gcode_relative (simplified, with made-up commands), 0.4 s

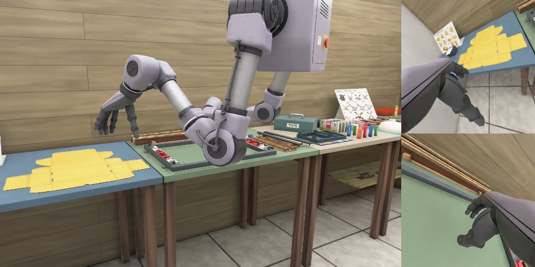R 544 -439 76, 4 -5 -100, 61 -79 6, 52, tips 15 13 124, 24 81 125, 5 81 125, -11 41 66, -27 38 59. L 430 300 256, 0 0 -100, -100 0 0, 96, tips 15 12 123, 26 -105 124, 5 -106 125, -16 -106 122, -40 -102 103. Base. Camera -251 962 462, 50 -84 -22, -86 -51 0

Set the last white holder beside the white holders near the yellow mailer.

T1 G91 G1 X0.0 Y0.0 Z0.0 A0.0 B0.0 C0.0 S52.9
M100 (base) 37.9 -107.9 -9.8
